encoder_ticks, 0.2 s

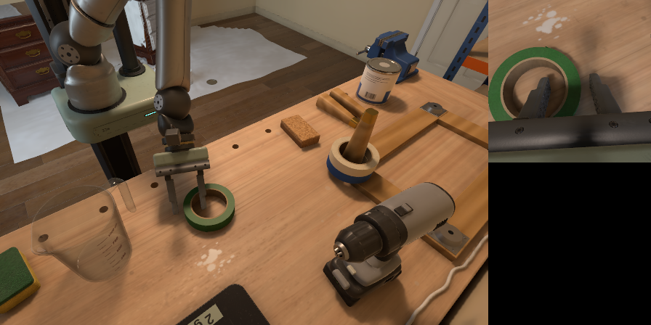R joints 123 -41 132 132 9 -16 -141, 541 34 25, 65 -27 -71, -38 -92 0, 49. Torso joints 534. Camera 884 -93 519, -55 44 -71, 60 80 3
3450,1577,3548,3554,2149,1865,443,49,534

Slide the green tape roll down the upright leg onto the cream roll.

3450,1577,3548,3554,2149,1865,444,12,534
